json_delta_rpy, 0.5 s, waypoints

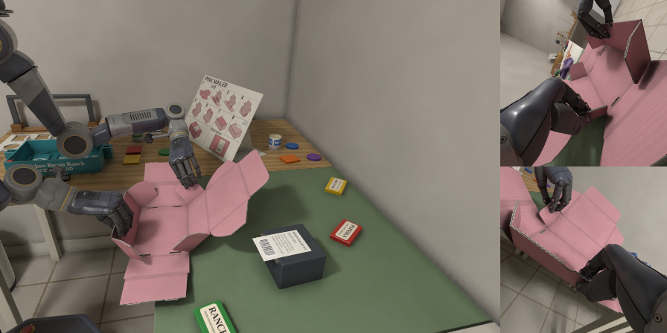R 371 17 49, 36 5 -93, 92 12 37, 0, tips 15 37 124, 21 50 126, 4 50 125, -13 48 121, -28 49 110. L 524 187 67, 35 -30 -89, 15 95 -26, 0, tips 15 -38 124, 21 -50 125, 4 -52 124, -12 -53 121, -28 -49 109. Base. Camera 579 -648 554, 14 88 -45, 99 -14 4

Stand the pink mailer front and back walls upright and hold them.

{"right": {"position": {"x": -0.2, "y": -0.2, "z": 0.1}, "rotation": {"roll": 0.0, "pitch": 0.1, "yaw": 0.0}, "thumb": {"thumb_x": 2.0, "thumb_y": 27.0, "thumb_z": -12.0}, "index": {"index_x": -1.5, "index_y": -19.0, "index_z": -8.9}, "middle": {"middle_x": 0.4, "middle_y": -4.1, "middle_z": -2.2}, "ring": {"ring_x": 1.2, "ring_y": -4.2, "ring_z": -1.9}, "little": {"little_x": 0.1, "little_y": 0.0, "little_z": 0.0}}, "left": {"position": {"x": -28.1, "y": -16.2, "z": -8.0}, "rotation": {"roll": 7.6, "pitch": -11.6, "yaw": 10.8}, "thumb": {"thumb_x": 6.5, "thumb_y": -31.0, "thumb_z": -15.0}, "index": {"index_x": -1.7, "index_y": 20.3, "index_z": -10.1}, "middle": {"middle_x": 1.0, "middle_y": 6.0, "middle_z": -2.1}, "ring": {"ring_x": 0.0, "ring_y": 2.7, "ring_z": -1.2}, "little": {"little_x": 0.1, "little_y": 0.0, "little_z": 0.0}}}
